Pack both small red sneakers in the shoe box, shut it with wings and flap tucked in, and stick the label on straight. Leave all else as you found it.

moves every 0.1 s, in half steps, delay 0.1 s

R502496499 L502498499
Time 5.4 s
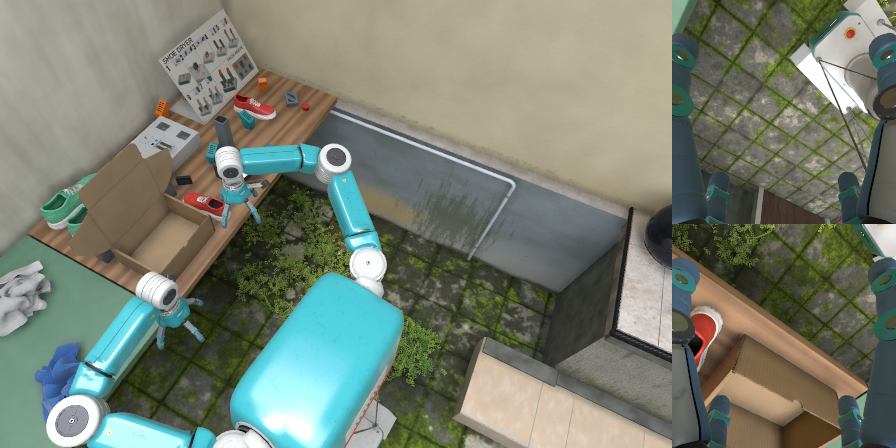C555 R437772450501600500444500417126t500427623i572500623m500572623r428500623e507729462 L406778360500600501555500583126t500573623i573500623m500427623r427500623e380735293

R502490499e499508503 L502492499
R502476499e493512505 L502476499e501492502
R502462499e491506504 L502460499e501482502
R502450499e492492501 L501450497e503468501
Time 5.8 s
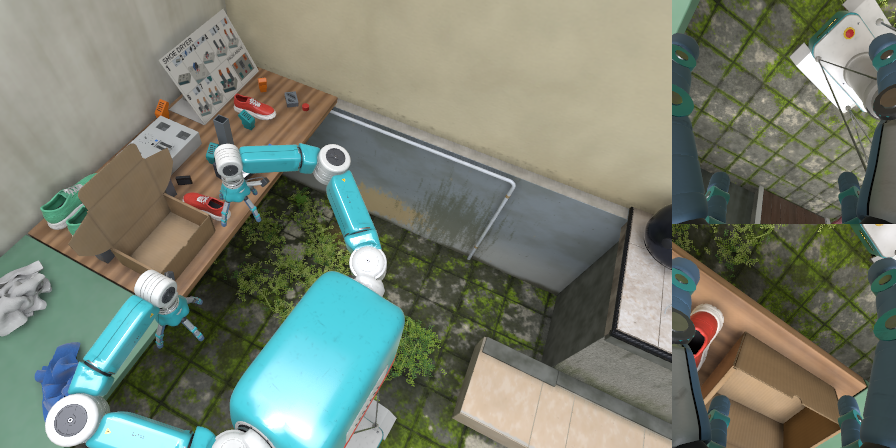C555 R437768450501600500445500417126t500427623i572500623m500572623r428500623e506730462 L406775360500600501555499583126t500573623i573500623m500427623r427500623e381734293

R503446497e490486497 L502446499e504460500
R501446497e488488496 L502446499e505464502
R500458500e490492495 L502456499e503470501
R502466499e492494497 L502466499e501476502
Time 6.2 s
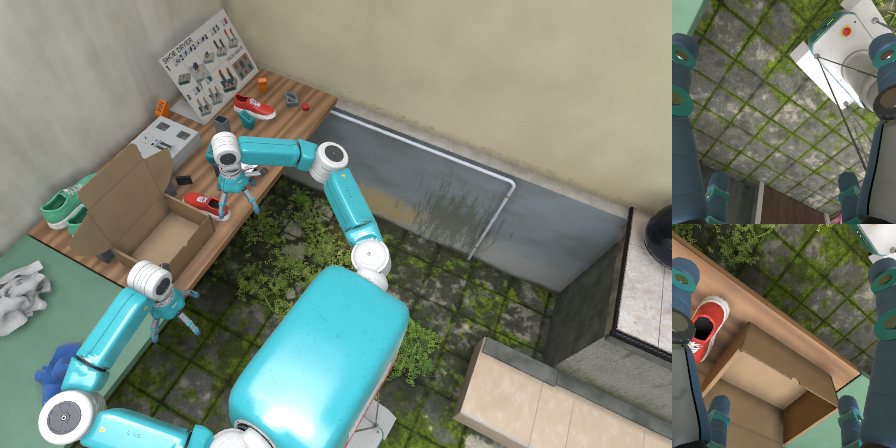C555 R437757450501600500444500417126t500427623i572500623m500572623r428500623e504728462 L406764360500600501555499583126t500573623i573500623m500427623r427500623e381726294

R502476499e495496498 L502478499e500480500
Re496506500 Le499492498
hold
hold
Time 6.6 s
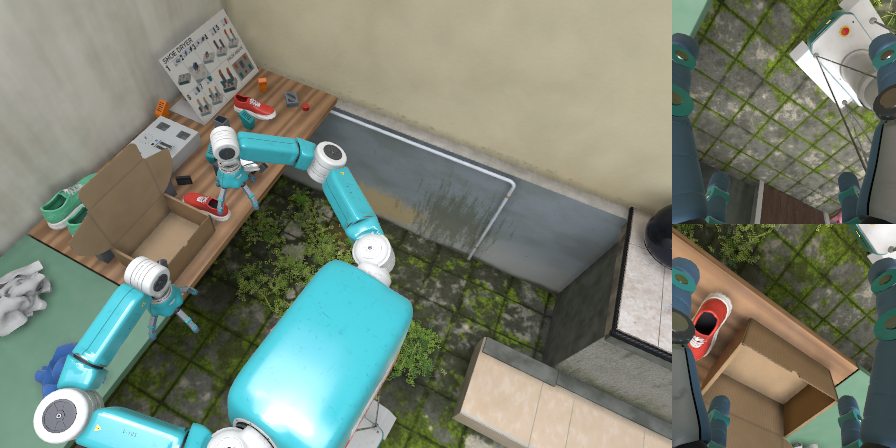C555 R437754450501600500445500417126t500427623i572500623m500572623r428500623e502728461 L406761360500600501555500583126t500573623i573500623m500427623r427500623e382723294

hold
L501494497
R508498503500502500500t500507500i494500500m500494500r506500500
R523500515499506498500t500510501i492500501m500492501r508500501e527490509
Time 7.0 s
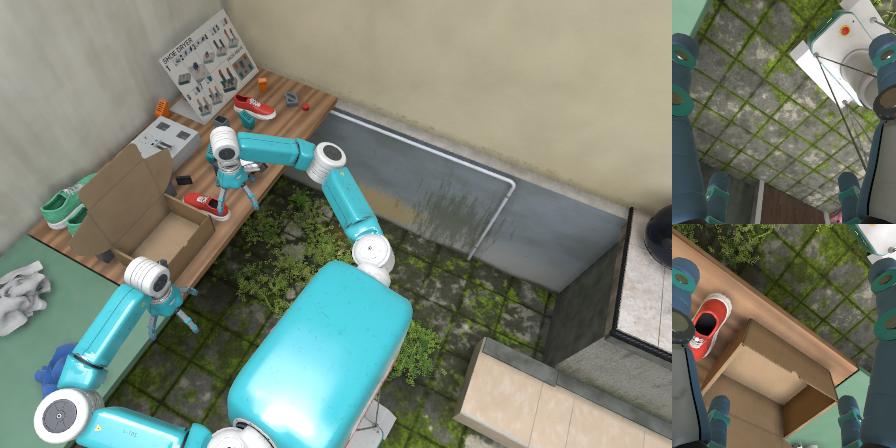C555 R437754450501600500444500417126t500428623i572500623m500572623r428500623e502728461 L406761360500600501555500583126t500573623i573500623m500427623r427500623e382722294

R546502529499512498500t500510503i485500504m500485504r515500504e550476517
R567504545501518497500t500502499i498500499m500497499r502500499e577468521
R581508554500520496500i499500499m500499499r501500499e591460518
R587510556498522494500t500499498e591462512
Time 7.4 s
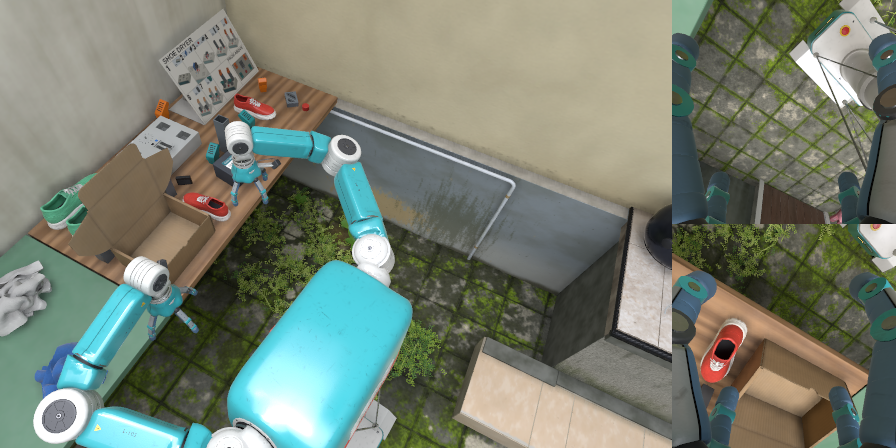C555 R451756459503600500434502425112t500437624i562500624m500562624r438500624e518721466 L406760360500600501555499583126t500573623i573500623m500427623r427500623e382722294

R587510558498522494500t500502500i499500499m500499499r501500499e586480507
R585508559498522494500t500507501i490500501m500490501r510500501e579492503
R585510557498522494500t500502500i500500499m500500499r500500499
R585510557500522494500t500505501i494500501m500494501r506500501
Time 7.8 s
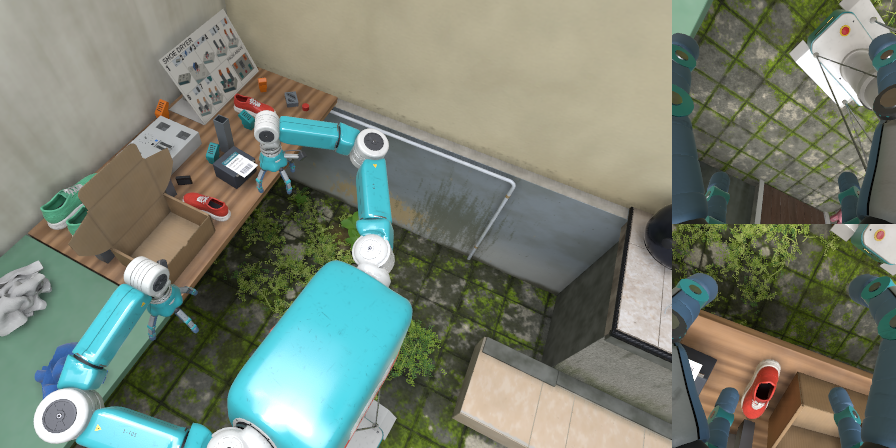C555 R467758471507600497424503435105t500440624i558500624m500558624r442500624e532718467 L406760360500600501555500583126t500573623i573500623m500427623r427500623e382722294

R585508559500522494500t500498499i503500499m500503499r497500499
R585508559500522496500
R585508559500522496500t500498499
R585510559498522494500
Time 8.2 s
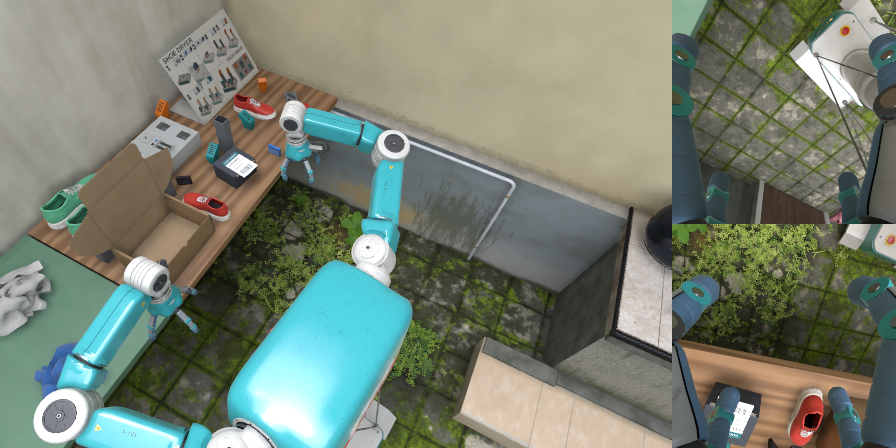C555 R488761486510599495413507451107t500439623i560500623m500560623r440500623e551717465 L406760360500600501555500583126t500573623i573500623m500427623r427500623e382722294

R585510557498522494500
R585510557500522494500
R585508559500522494500
R585510559500522494500
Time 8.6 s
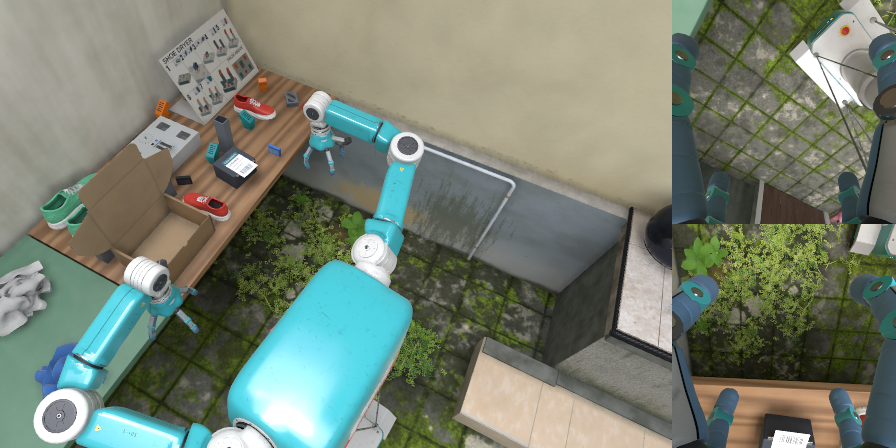C555 R505764497513599492407510464108t500440623i561500623m500560623r439500623e558716462 L406760360500600501555499583126t500573623i573500623m500427623r427500623e382722294

R585510557500522494500
R585510557500522496500
R579508553500520496500
R561506540499516496500
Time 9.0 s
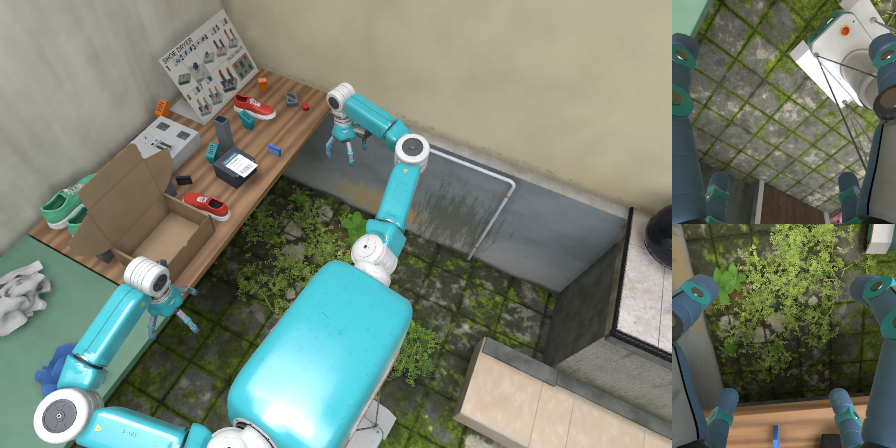C555 R523766510515598489403513481108t500440623i561500623m500560623r439500623e562717461 L406760360500600501555499583126t500573623i573500623m500427623r427500623e382722294

R538504526499510496500
R518500512
R505498502502502499500
hold
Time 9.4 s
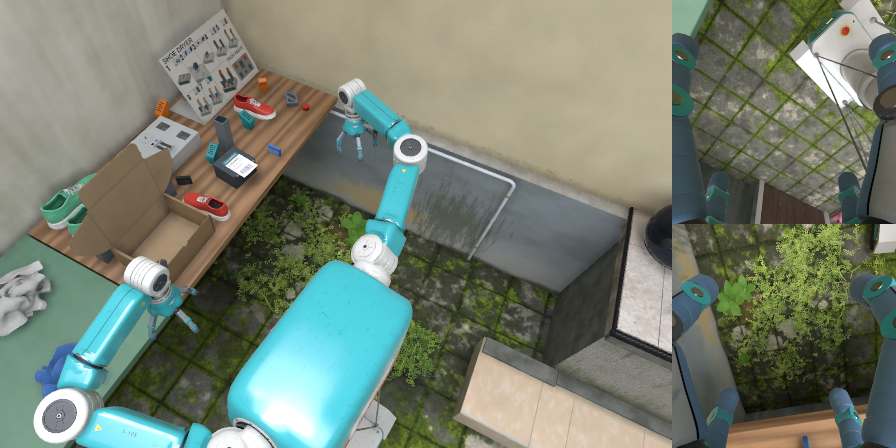C555 R530767515517598487402515487108t500440623i561500623m500560623r439500623e561718461 L406760360500600501555500583126t500573623i573500623m500427623r427500623e382722294

hold
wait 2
R501494497
hold
R502496499
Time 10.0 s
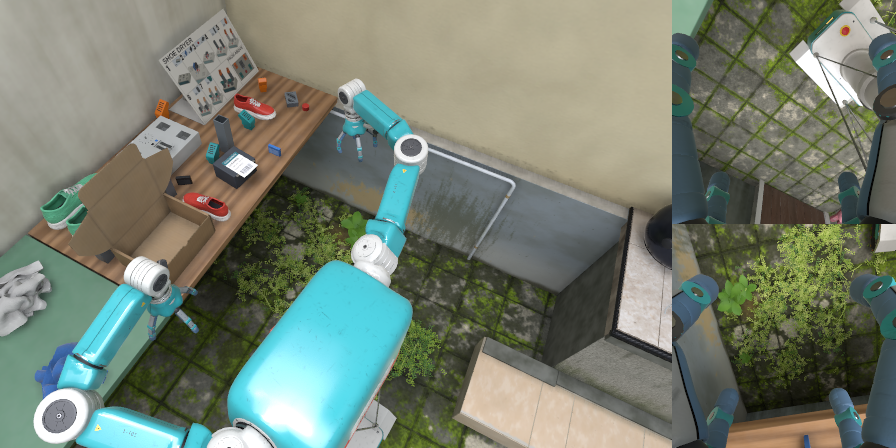C555 R530767515517598487402515487108t500440623i561500623m500560623r439500623e562718461 L406760360500600501555500583126t500573623i573500623m500427623r427500623e382722294

hold
hold
hold
B500500497
B500500491
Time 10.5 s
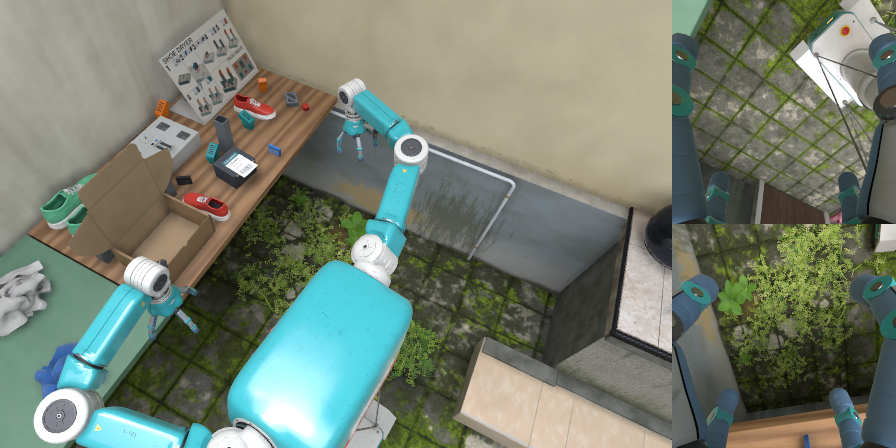C555 R530767515517598488402515487108t500440623i561500623m500560623r439500623e562718461 L406760360500600501555500583126t500573623i573500623m500427623r427500623e382722294

B500500481
B500500472
R506496498 L504496500 B500499465
B500497459
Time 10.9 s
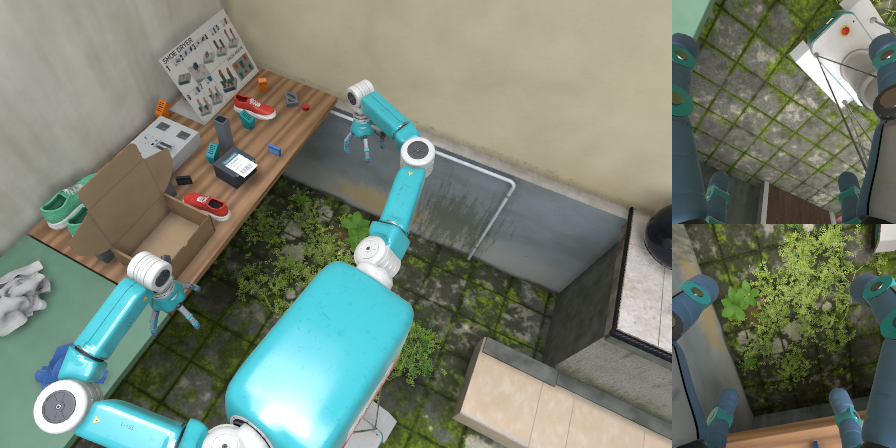C555 R539767513516598487401515492108t500440623i561500623m500560623r439500623e568717458 L407760364500600501559499581126t500573623i573500623m500427623r427500623e380722299

B500496452
R502498499 B500495446
B500493441
R502498499 B500491436
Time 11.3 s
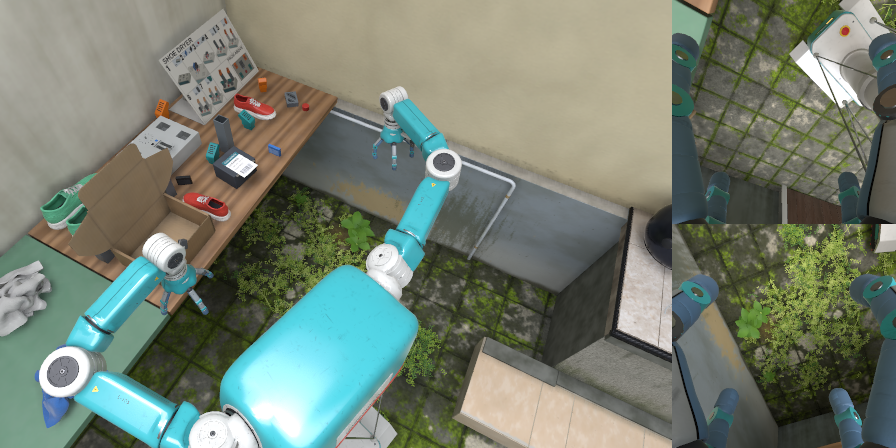C555 R565767505514598485401515506108t500440623i561500623m500560623r439500623e585717446 L413760377500600501570500571126t500573623i573500623m500427623r427500623e376722316

B501489431
L503498501 B501487427
R503498501 B502484426
B503482423
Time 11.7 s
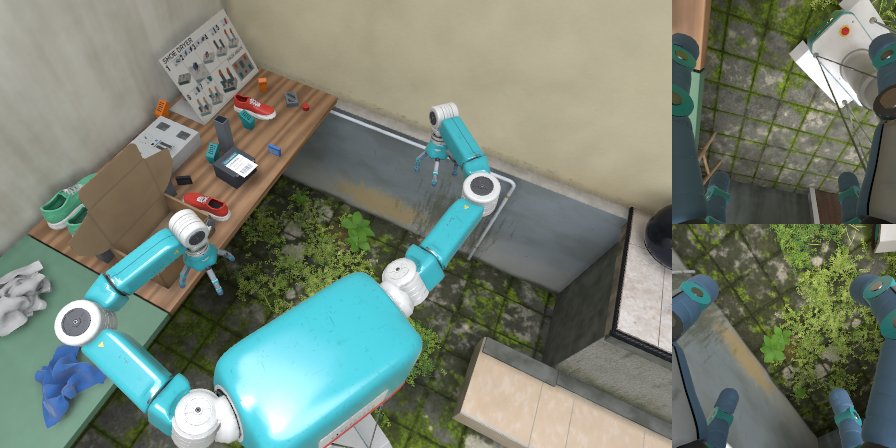C555 R599767487510598482405515526108t500440623i561500623m500560623r439500623e607717425 L424760393500600501583500555126t500573623i573500623m500427623r427500623e376722341

B504480423
B504477428
B503475430
B503472433
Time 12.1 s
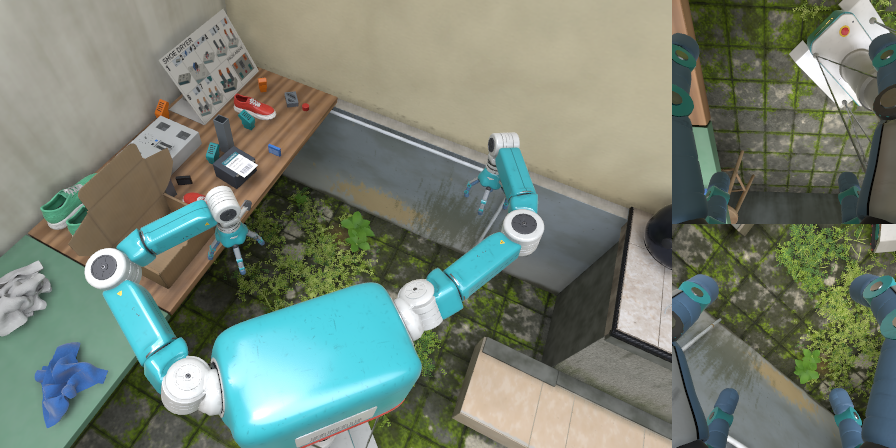C555 R639767453505598480416515553108t500440623i561500623m500560623r439500623e630717388 L445760413500600501596500529126t500573623i573500623m500427623r427500623e384722380

B503470430
B503468434
B502465445
B502462451
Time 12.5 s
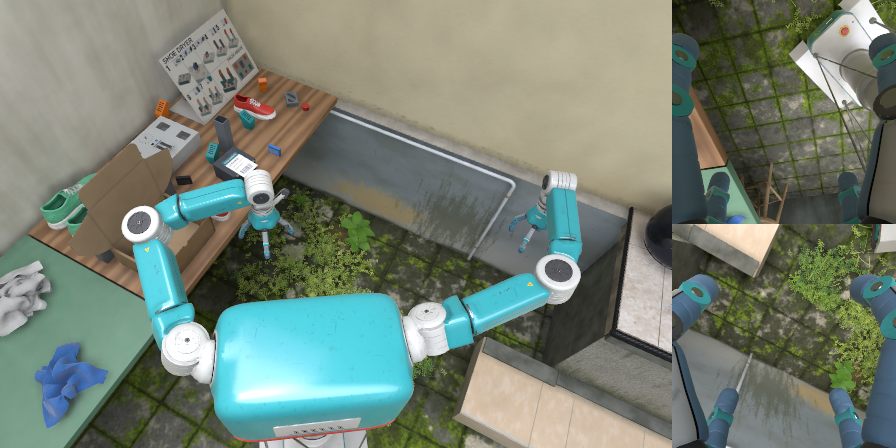C555 R663767417500598479431515571108t500440623i561500623m500560623r439500623e639717357 L465760425500600501600500505126t500573623i573500623m500427623r427500623e398722408

B501460453
R503500501 B501458461
B500456466
R500496500 B499454473
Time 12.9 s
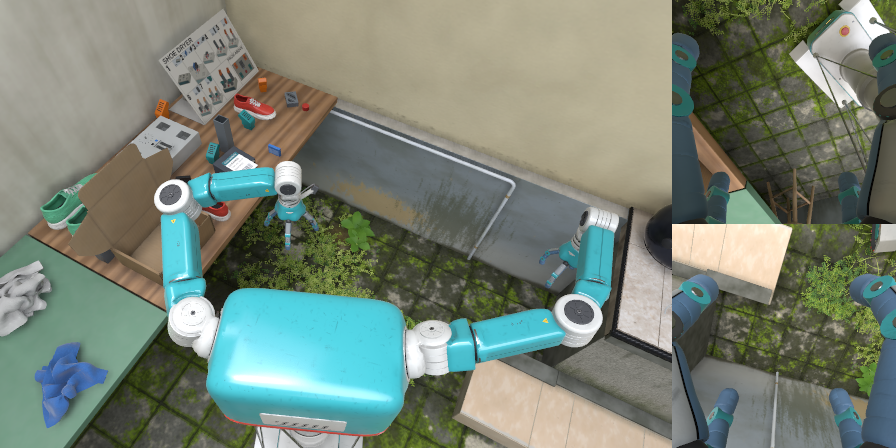C555 R674767391496598480444515581108t500440623i561500623m500560623r439500623e640717339 L480760431500600501599500489126t500573623i573500623m500427623r427500623e409722422

B499453481
R498496501 B498452480
B498450489
B497449495
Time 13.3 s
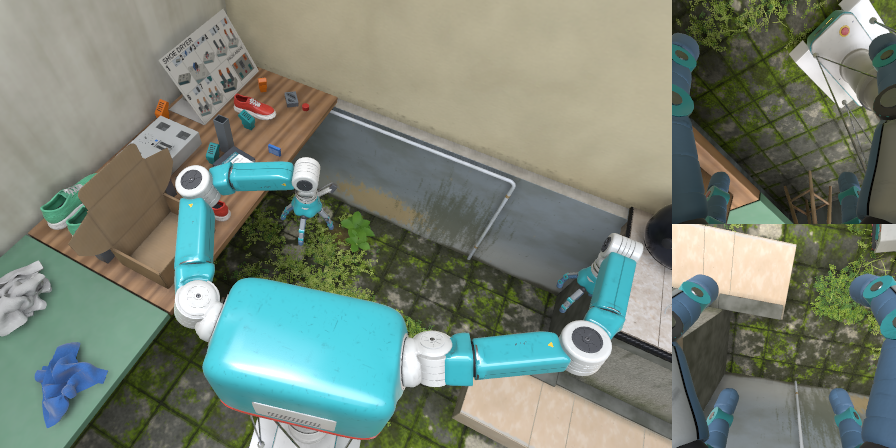C555 R679767374495598480453515587108t500440623i561500623m500560623r439500623e640717326 L490760434501600500598500479126t500573623i573500623m500427623r427500623e419722432

R499496498 B497449499
B504449501
L499498498 B517449502
B532449514
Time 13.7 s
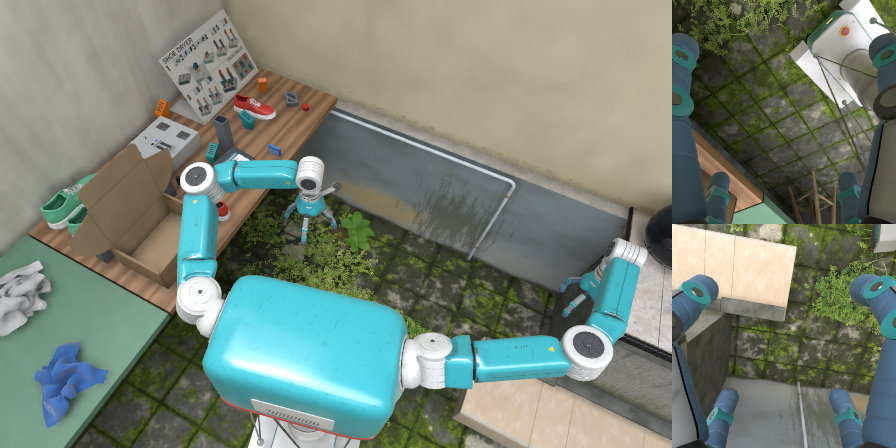C555 R680766369494598480455515588108t500440623i561500623m500560623r439500623e640718323 L493760435501600501597499476126t500573623i573500623m500427623r427500623e422722437

R499502513 B543451519
L498500507 B549452520
B549453521
B545453522
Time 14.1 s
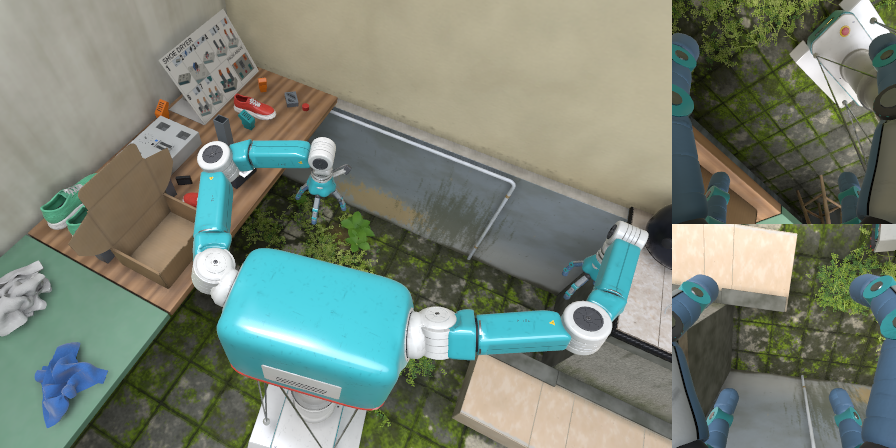C555 R686767387493598480457515589108t500440623i561500623m500560623r439500623e645718340 L500761455501600500597499474126t500573623i573500623m500427623r427500623e429722457

L498496494 B537454523
R499496498 B524454523
L498496494 B509454524
B501454527
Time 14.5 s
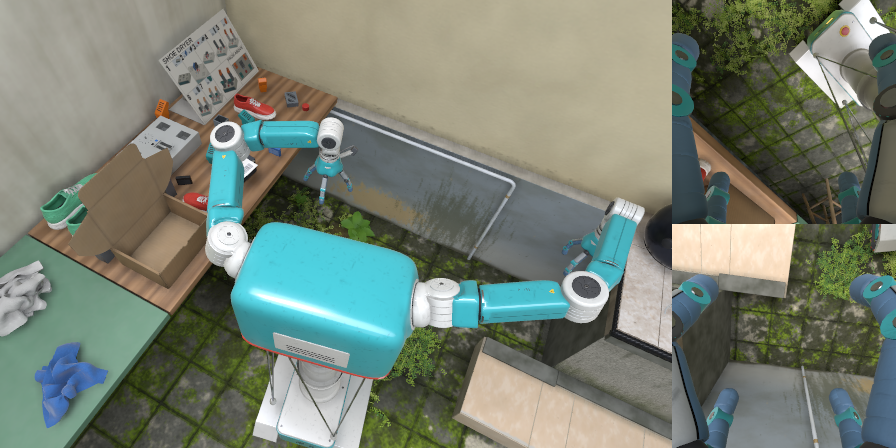C555 R691767404493598480457515589108t500440623i561500623m500560623r439500623e650717358 L505761473500600500597500474126t500573623i573500623m500427623r427500623e433722473

B500455524
R502498499500500500500 B501456522
B504456537
B506457550
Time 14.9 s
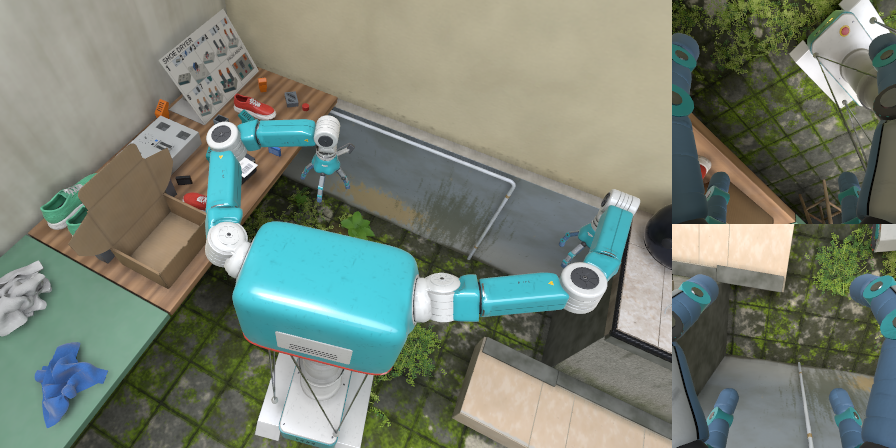C555 R691767410494598480454515588108t500440623i561500623m500560623r439500623e651718362 L503760473501600500597500477126t500573623i573500623m500427623r427500623e431722473

R496496501 B507458562
L497498499 B509460570
B511462576
R499498503 B513463582
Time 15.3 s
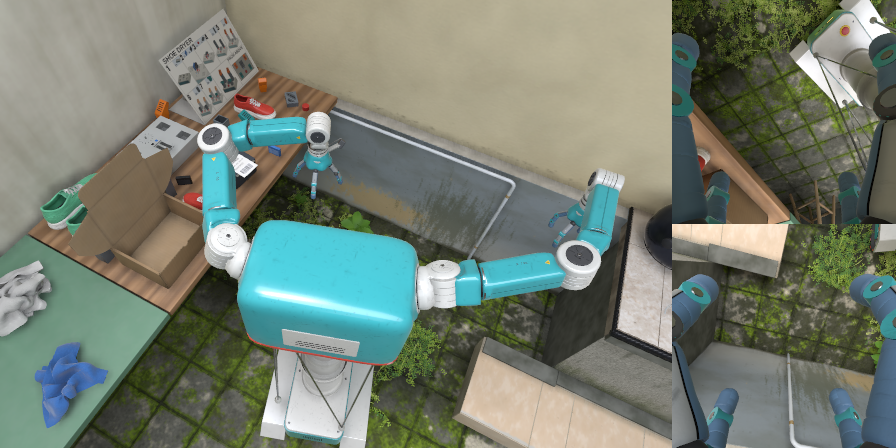C555 R687767435496598480445515582108t500440623i561500623m500560623r439500623e653718387 L493760477500600501599500487126t500573623i573500623m500427623r427500623e421722469

B515466587
L498498501 B517469591
R499498503 B518471596
L498498501 B520474600
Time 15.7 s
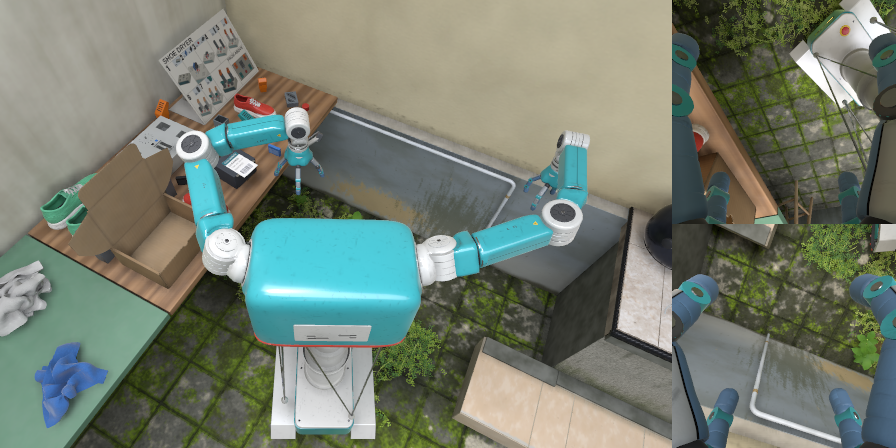C555 R675767474500598479431515571108t500440623i561500623m500560623r439500623e650718422 L477760481500600501600500505126t500573623i573500623m500427623r427500623e407722459

B522477603
R498498501 B523481606
B524484609
B526487610
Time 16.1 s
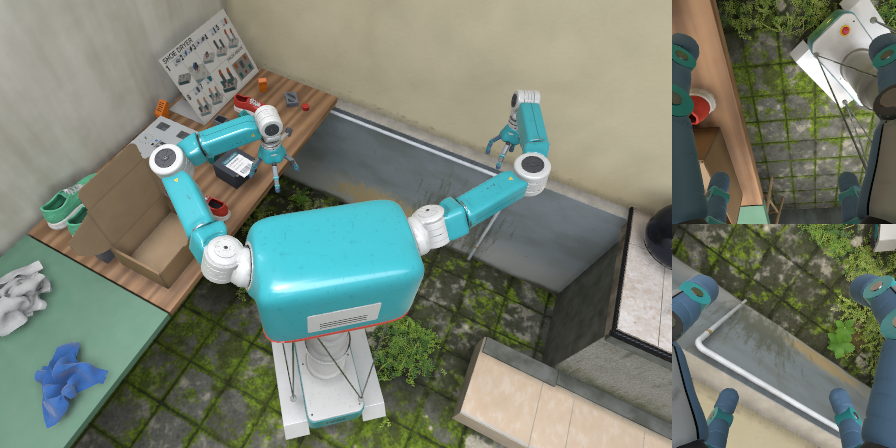C555 R654767514504598480419515556108t500440623i561500623m500560623r439500623e641718453 L459760481500600501597500525126t500573623i573500623m500427623r427500623e395722448

B527491610
L497498499 B528494612
B529497612
R497496499 B530501609
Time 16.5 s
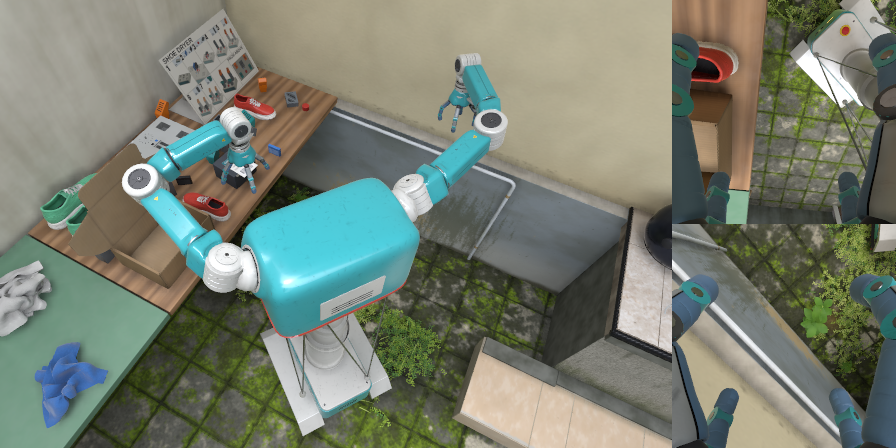C555 R617767557509598481407515534108t500440623i561500623m500560623r439500623e620718495 L436760477500600501588500548126t500573623i573500623m500427623r427500623e383722430

B530504603
B530506594
R501498497 L500498500 B529510581
B529512566
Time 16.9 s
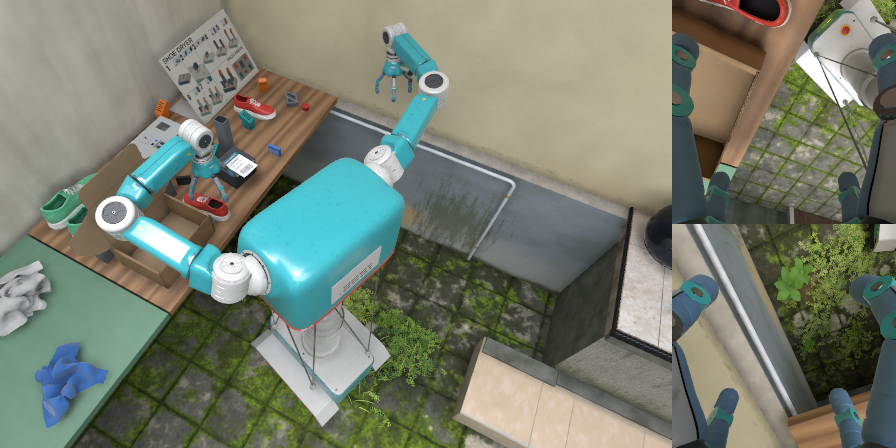C555 R560767595514598485401515505108t500440623i561500623m500560623r439500623e581718537 L411760464500600501569500572126t500573623i573500623m500427623r427500623e375722403

R502498499 B528515550
R504498500 B525517543
R504498499 B523519541
B521521536
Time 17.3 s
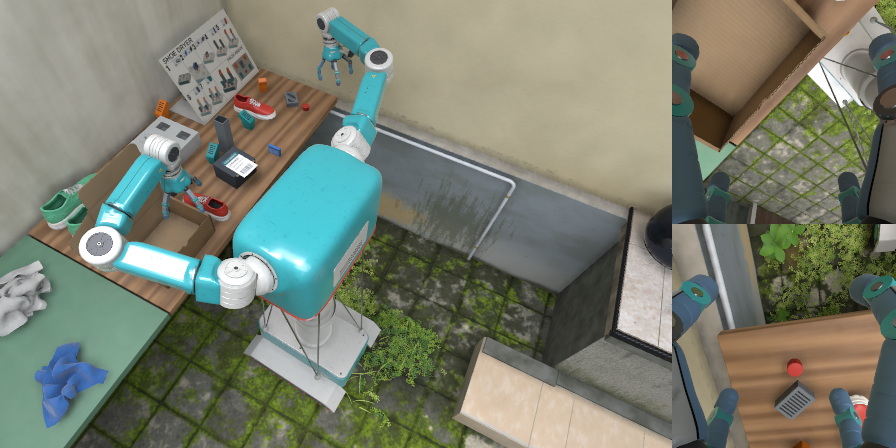C555 R506767613517598488403515481108t500440623i561500623m500560623r439500623e541718562 L393760450500600501550500587126t500573623i573500623m500427623r427500623e372722382

B518522532
B515524526
R504496500 B513526520
B512527514
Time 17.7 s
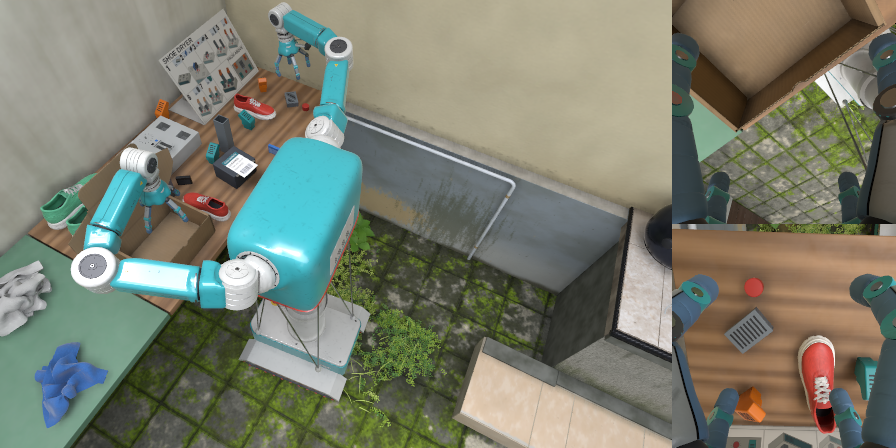C555 R466767618519598491408515465108t500440623i561500623m500560623r439500623e509718573 L381760439500600501535500594126t500573623i573500623m500427623r427500623e373722368

R504498499 B511529508
L501498502 B509530502
B508531497
B506531497
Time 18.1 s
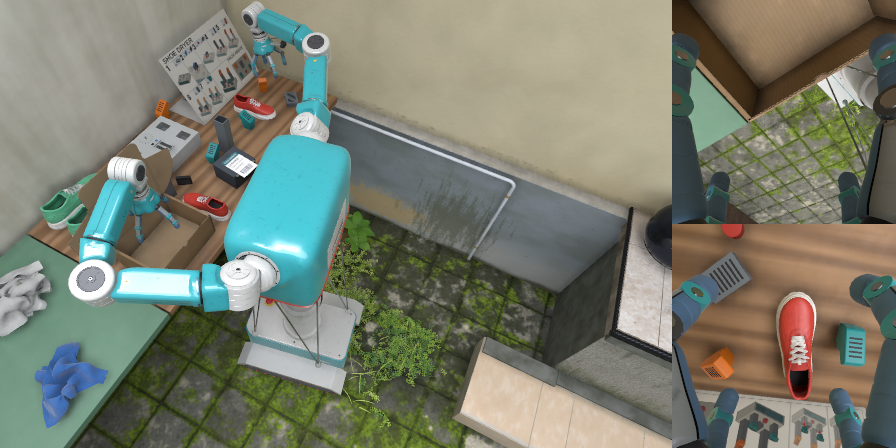C555 R447767619520598493411515457108t500440623i561500623m500560623r439500623e494718577 L376761433500600501527499596126t500573623i573500623m500427623r427500623e374722362

hold
hold
hold
hold
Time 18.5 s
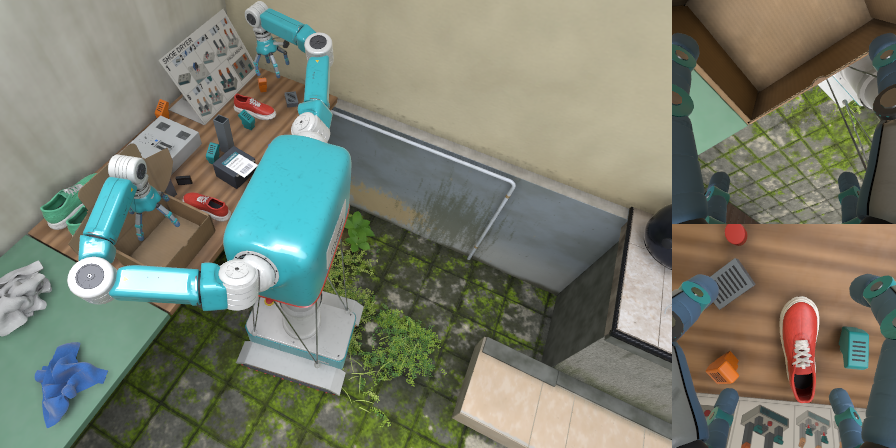C555 R450767619519598493410515459108t500440623i561500623m500560623r439500623e496717577 L377760434499600501528500596126t500573623i573500623m500427623r427500623e373722363

hold
hold
hold
hold
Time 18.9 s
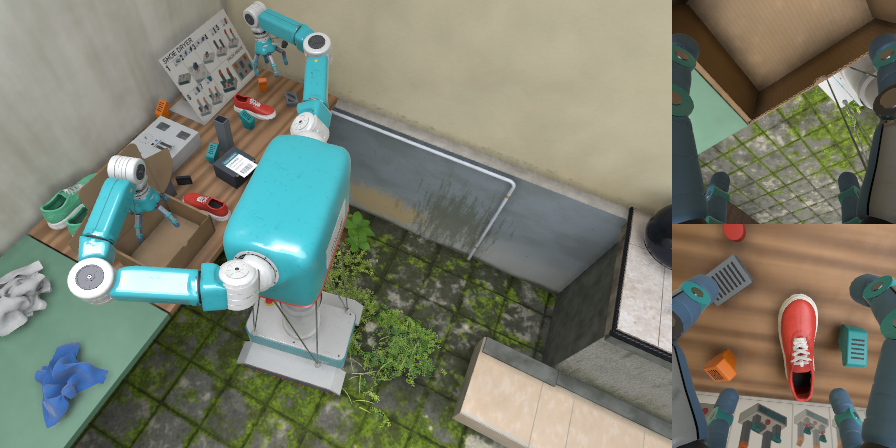C555 R449767619520598493410515458108t500440623i561500623m500560623r439500623e495717577 L377760434500600501528500596126t500573623i573500623m500427623r427500623e373722363

hold
R488516496 B500500500
R474538493500498500500
R458560486500494500500
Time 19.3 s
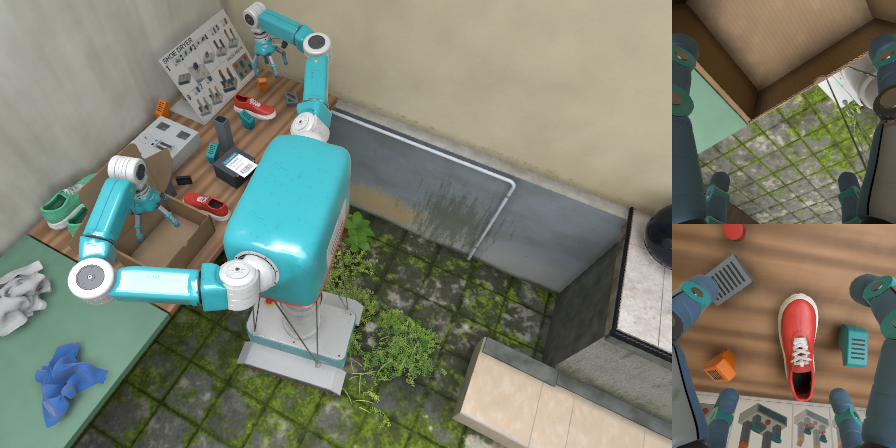C555 R444770617520598493411515456108t500440623i561500623m500561623r439500623e491719578 L377761432500600500526500597126t500573623i573500623m500427623r427500623e376722361

R456574492 L500498506500502500500
R465570492498498501500 L499500509
R477544492
R482520492501498502500 L504494494
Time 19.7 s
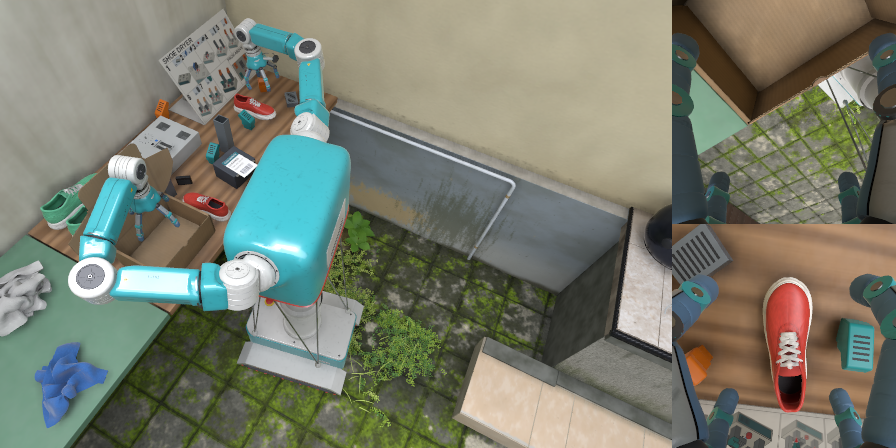C555 R439783617520598493411515456108t500440623i561500623m500561623r439500623e488725578 L376761435500600501528500596126t500573623i573500623m500427623r427500623e374722363

R485506495 L500498494
R493498498500498500500
R497496499 L503496497500498500500
hold
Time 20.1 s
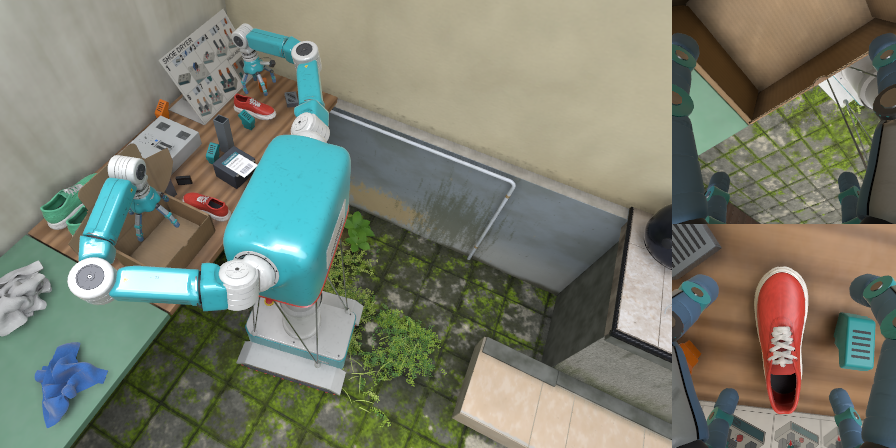C555 R436787616520598493412515455108t500440623i561500623m500561623r439500623e485727579 L376761434500600501528500596126t500573623i573500623m500427623r427500623e373722363

hold
R489516504502500506500t500505500i496500500m500496500r504500500
R476536510504498511500i495500500m500495500r505500500
R461558515505496519500t500502500i499500500m500499500r501500500
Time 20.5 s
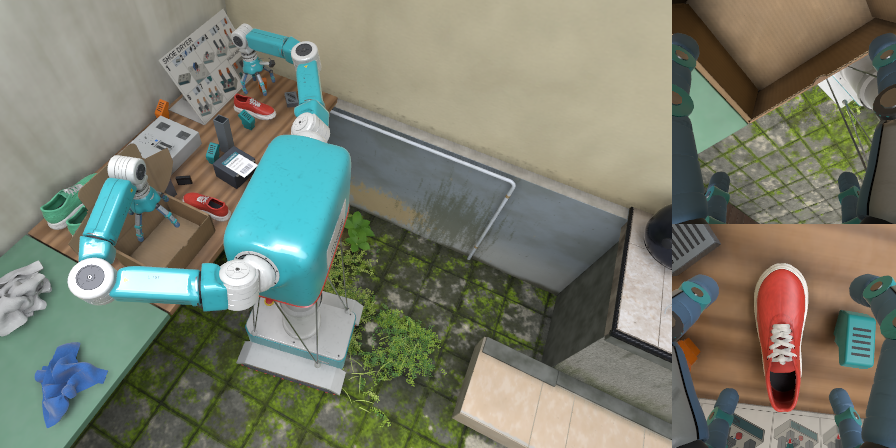C555 R434788616518598494412513455106t500440623i560500623m500560623r440500623e484727579 L376760434500600501528500596126t500573623i573500623m500427623r427500623e373722363

R449572518508498525500t500506501i492500501m500492501r508500501
R456574515508498520500t500501500i498500500m500499500r502500500
R472568511505498513500t500502500i492500500m500492500r508500500
R487560505503500507500t500508500i484500499m500484499r516500499 L502498499
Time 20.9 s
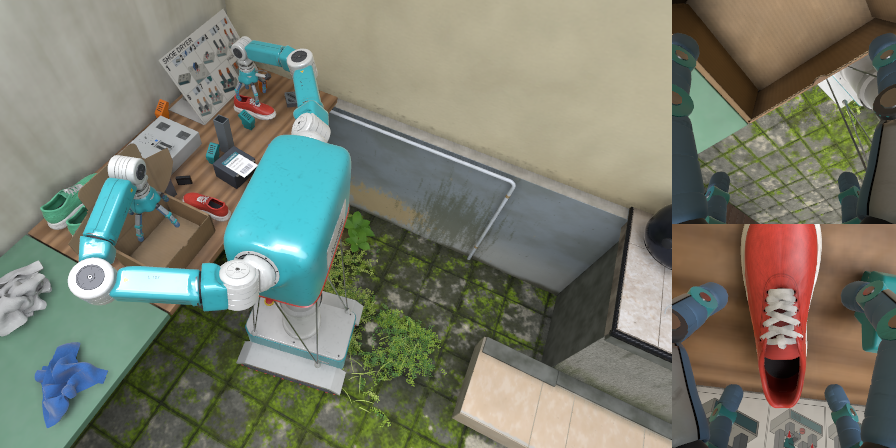C555 R424803620504600499412503453095t500446624i554500624m500554624r446500624e480735579 L376760434500600501528500596126t500573623i573500623m500427623r427500623e373722363

R496552501501500504500t500499500i502500500m500502500r498500500
R502538499e491514499
R502526499
R502510499
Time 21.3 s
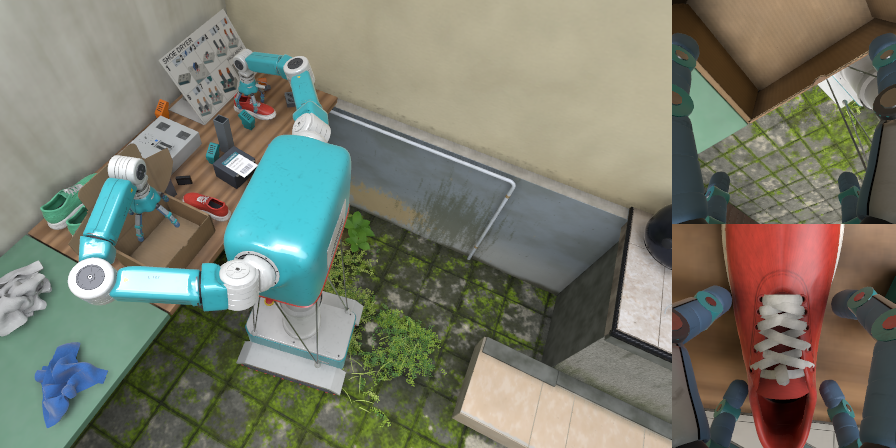C555 R423816620500600500412500453093t500446623i552500624m500553624r448500624e477741578 L376760434500600501528500596126t500573623i573500623m500427623r427500623e373722363

hold
hold
Rt500505500i497500500m500497500r503500500
Rt500506500i496500500m500496500r504500500
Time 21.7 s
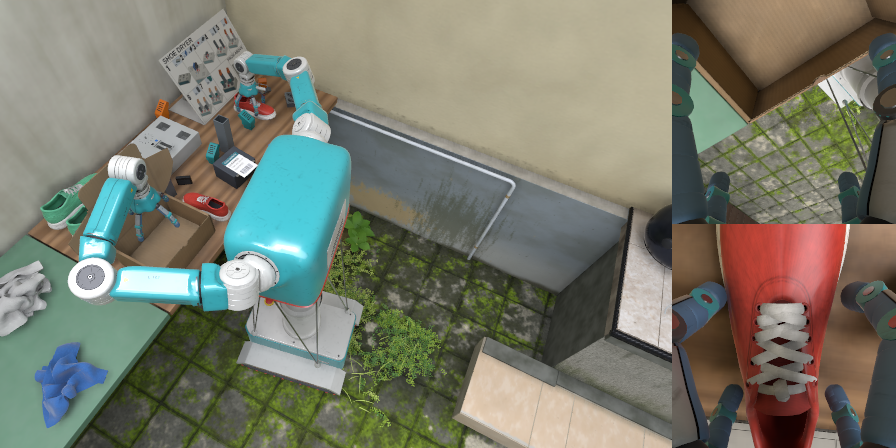C555 R423817620500600500412500453097t500445623i555500624m500555624r445500624e478742578 L376760434500600501528500596126t500573623i573500623m500427623r427500623e373722363

hold
Rt500498500i496500500m500496500r504500500
Rt500497500i496500500m500496500r504500500
Ri496500500m500496500r504500500
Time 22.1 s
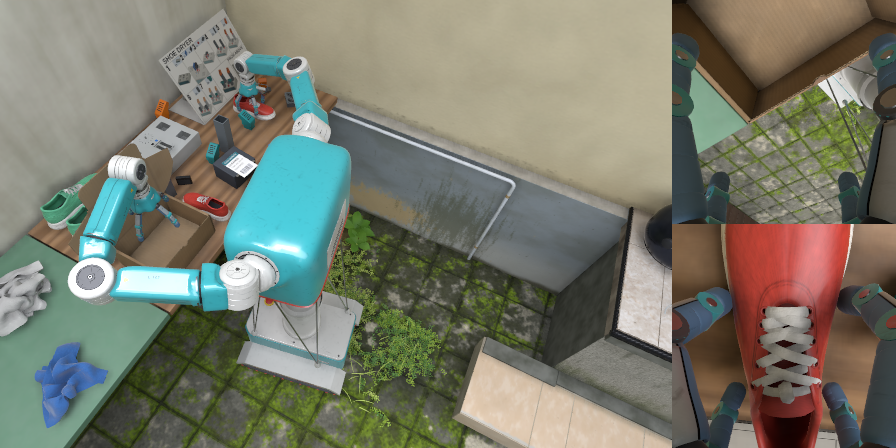C555 R423817620500600500412500453089t500448623i551500624m500551624r450500624e478742578 L376760434500600501528500596126t500573623i573500623m500427623r427500623e373722363

Ri496500500m500496500r504500500
Ri496500500m500496500r504500500
Ri496500500m500495500r505500500
Ri501500500
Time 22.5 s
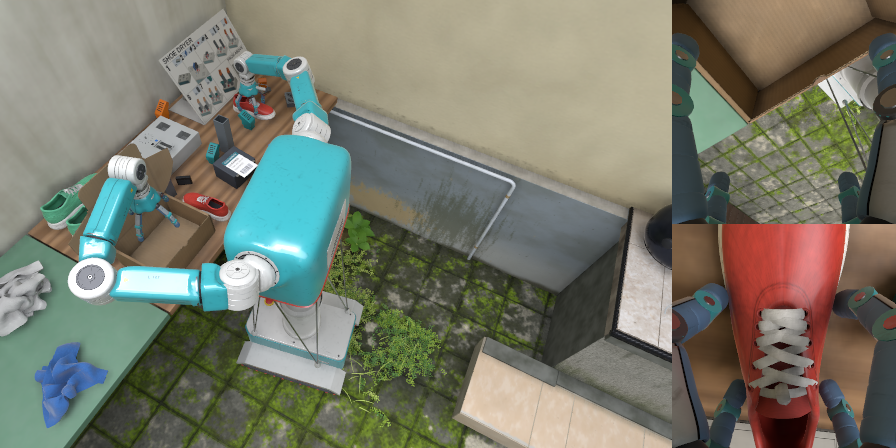C555 R423817620500600500412500453087t500446623i548500623m500547623r453500624e478742578 L376760434500600501528500596126t500573623i573500623m500427623r427500623e373722363

Rm500495500r499500500
Rt500506500i496500500r504500500
Rt500513499i484500498m500486497r515500497
Rt500520498i475500495m500476494r525500494
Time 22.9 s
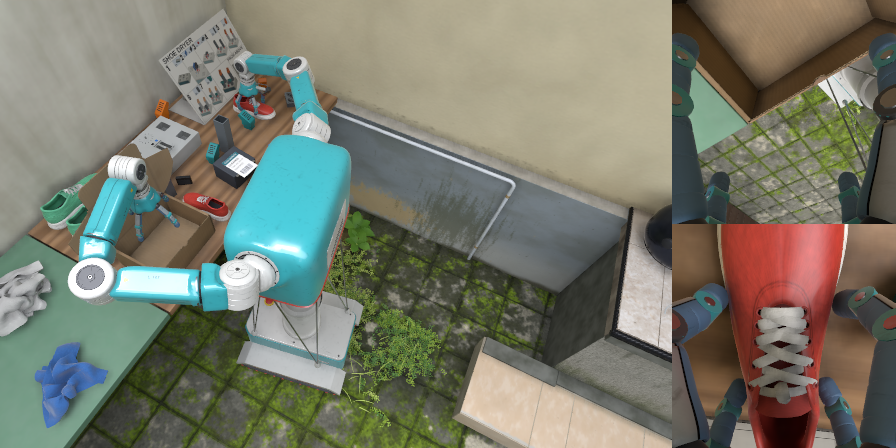C555 R423817620500600500412500453084t500447623i548500624m500544624r454500624e478742578 L376760434500600501528500596126t500573623i573500623m500427623r427500623e373722363

Rt500520497i473500494m500473492r527500493
Rt500519498m500475493
Ri477500495m500476494
Ri479500495r523500495
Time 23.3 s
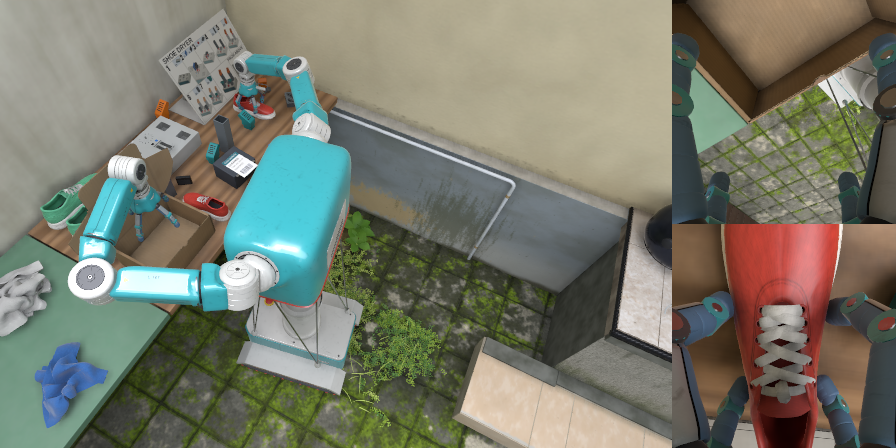C555 R423817620500600500412500453073t500453623i541500623m500539622r459500622e478742578 L376760434500600501528500596126t500573623i573500623m500427623r427500623e373722363

hold
R502496499 L503498497
R503478501 L502498478e504488477
R503452501 L499496453e509476451
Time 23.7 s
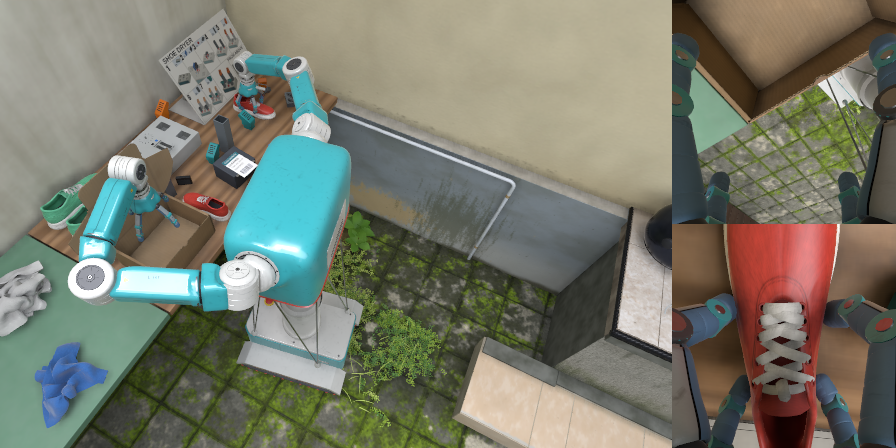C555 R423817620500600500412500453070t500455623i540500623m500538622r460500623e478741578 L377761433500600501528500596126t500573623i573500623m500427623r427500623e374721361

R502422499 L498496423e515482423
R501400497 L498496402
R501392497 L498498396
R502392499 L497496394
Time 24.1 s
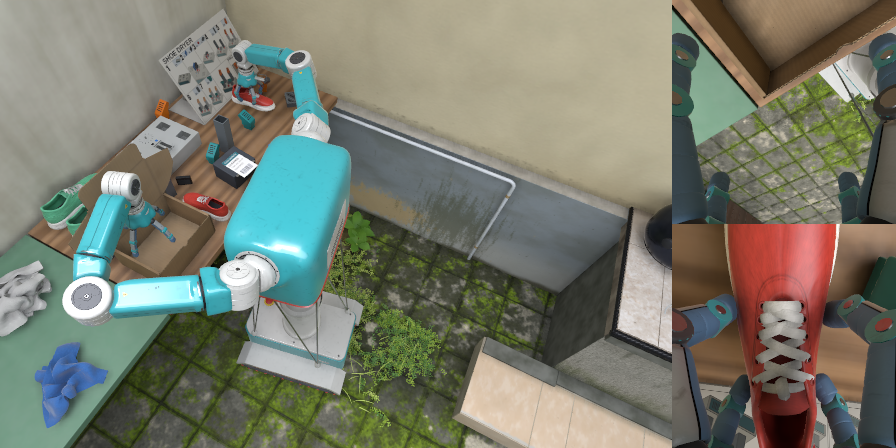C555 R422802620500600500412500453070t500455623i539500623m500538622r461500623e480734579 L376760418499600501527500596126t500573623i573500623m500427623r427500623e377719347

R504394499 L497498394
R502396493i481501495m499479494r522501494 L498498396
R498404473500506500500i481501495m499479494r522501494 L498498396
R493418449498514501500i481501495m499479494r522501494 L497496398
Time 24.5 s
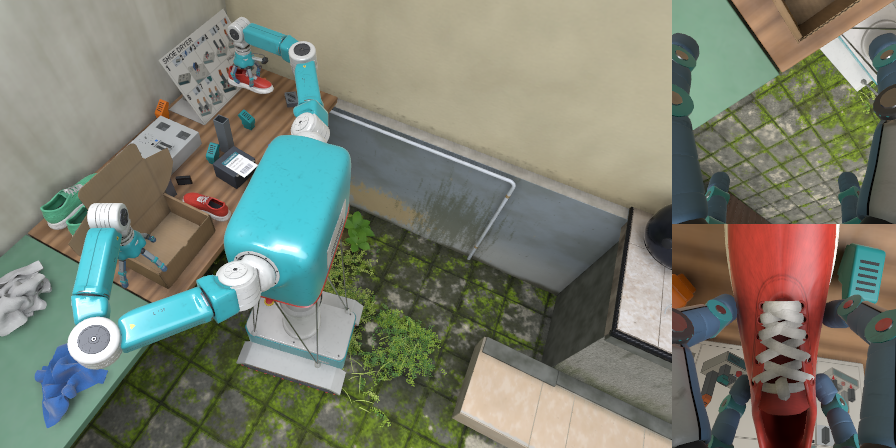C555 R422779620500600500412500453070t500455623i539500623m500538622r461500623e482726578 L375761395499600501527499596126t500573623i573500623m500427623r427500623e387719324

R488444425499522503500i481502495m499479494r522502494e526466496 L498496417
R483470408500530504500i481502495m498479494r522502494 L499498442
R483488401498534505500i481502495m498479494r522502494 L500498472
R482498400497532503500i481502495m498479494r522502494 L501498491
